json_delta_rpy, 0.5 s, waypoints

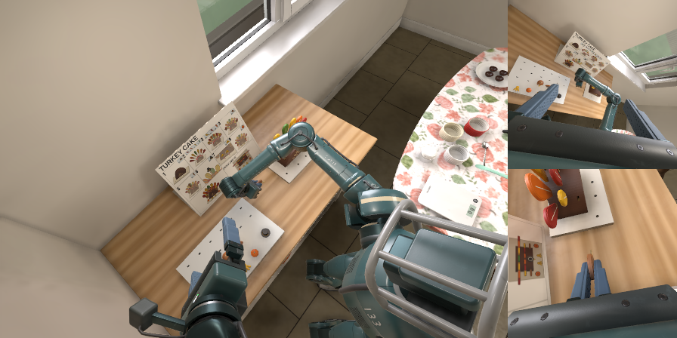R 423 -410 97, -39 -44 -81, -76 65 1, 8. L 449 -24 651, 22 -74 -63, -51 -64 57, 110. Base. Camera 338 65 1114, 9 -47 -88, -100 -4 -8

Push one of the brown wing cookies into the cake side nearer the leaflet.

{"right": {"position": {"x": -70.0, "y": -93.7, "z": -4.6}, "rotation": {"roll": -9.5, "pitch": 6.8, "yaw": -0.5}, "grip": 0.05}, "left": {"position": {"x": -0.2, "y": 0.1, "z": 0.1}}, "base": {"forward": 0.1, "left": 0.1, "turn_left": 0.0}}
